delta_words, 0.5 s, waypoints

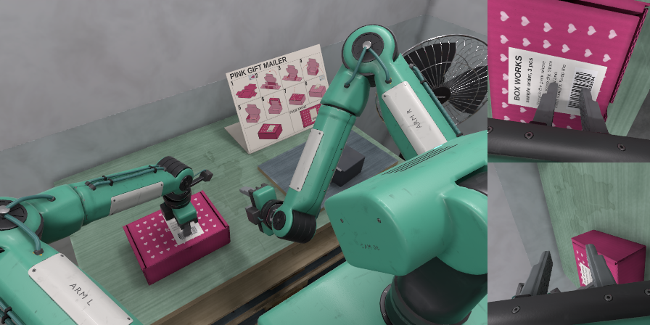R -2 695 600, -46 48 75, 25 88 -41, 44. L -176 775 574, -2 100 4, 53 5 -85, 28. Base. Camera 866, -1 68 73, 100 2 0

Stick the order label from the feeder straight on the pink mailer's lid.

R left 1 down 1 away 1 tipaway 0 L left 13 up 46 near 10 open 12 B500500500
